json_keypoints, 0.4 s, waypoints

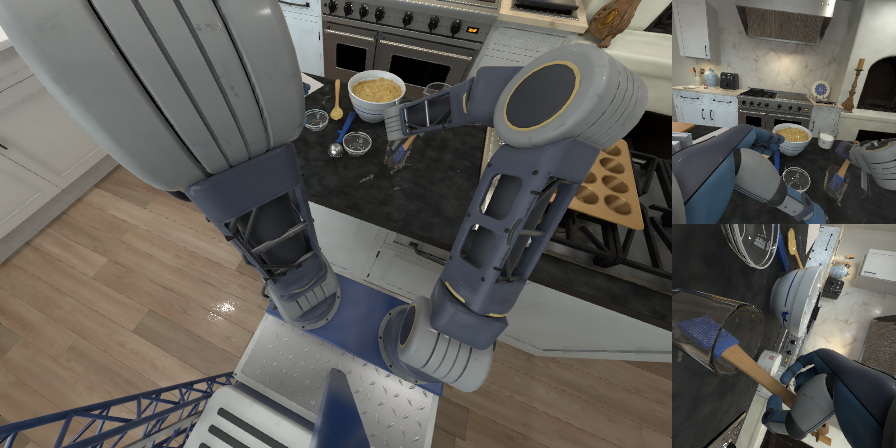R 786 17 141, 47 -64 -61, 80 60 0, 11, tips 15 22 91, 15 54 92, 6 38 53, -9 36 47. L 535 279 308, 39 -75 -54, -91 -40 -10, 81, tips 13 10 103, 18 -89 104, 3 -89 105, -11 -90 102. Camera 122 26 620, 44 19 -88, 39 -92 0
{"right": {"points": [729.1, 94.0, 214.0, 773.4, 8.2, 141.1, 798.3, 26.6, 141.1], "thumb": [14.8, 22.0, 90.6], "index": [15.3, 53.5, 92.0], "middle": [5.7, 37.7, 52.9], "ring": [-8.5, 36.0, 46.6]}, "left": {"points": [488.7, 368.6, 372.4, 489.1, 258.5, 303.1, 580.8, 298.6, 313.0], "thumb": [12.6, 10.3, 103.3], "index": [17.8, -89.0, 104.3], "middle": [3.3, -89.5, 105.3], "ring": [-10.6, -90.1, 102.1]}}

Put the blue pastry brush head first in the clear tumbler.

{"right": {"points": [729.1, 94.0, 214.0, 768.8, 4.7, 141.2, 802.9, 30.0, 141.1], "thumb": [13.8, 15.0, 90.6], "index": [14.3, 63.5, 91.0], "middle": [5.7, 37.0, 61.1], "ring": [-8.5, 34.0, 54.6]}, "left": {"points": [488.9, 368.4, 372.4, 489.3, 258.3, 303.0, 581.1, 298.4, 313.1]}}
